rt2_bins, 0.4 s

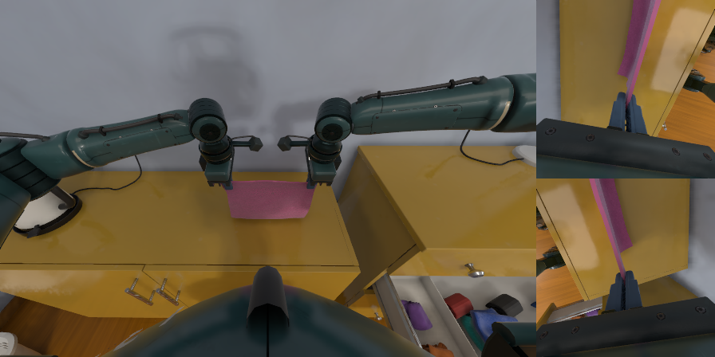R 465 -119 450, 22 0 -98, 98 0 22, 3. L 463 108 449, 20 0 -98, -98 -1 -20, 4. Base. Head 0 43. Camera 112 0 798, 73 0 -68, 0 -100 0

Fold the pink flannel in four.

0 96 129 105 128 128 128 254 95 128 106 128 128 128 241 128 128 128 128 128
